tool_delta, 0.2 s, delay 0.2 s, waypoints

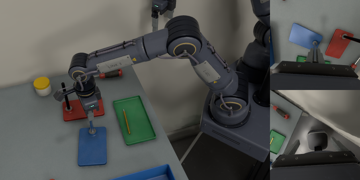R 109 765 1124, 0 100 0, 57 0 82, 110. L -165 864 713, 0 100 0, -41 0 91, 12. Camera 975, -1 72 69, 100 1 0

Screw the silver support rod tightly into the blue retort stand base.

R500500500500500500500 L500500501500500555488
